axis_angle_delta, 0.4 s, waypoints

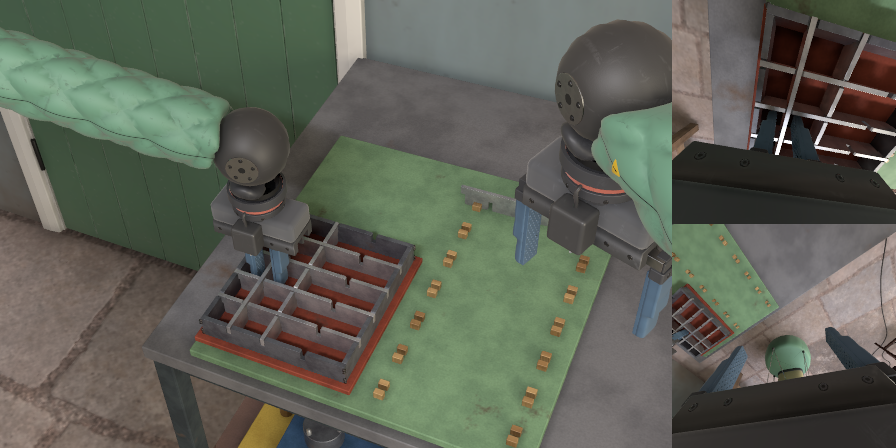R 730 -122 1070, 0 0 -100, 0 -100 0, 110. L 711 303 781, 0 0 -100, 35 -94 0, 22. Camera 212 -398 1708, 47 53 -70, 71 -70 -5

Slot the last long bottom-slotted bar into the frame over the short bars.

right position: 0.0 0.0 0.0; rotation: 0.72 -0.69 0.05 0.1
left position: 0.4 -0.2 3.2; rotation: -0.09 0.00 -1.00 1.0
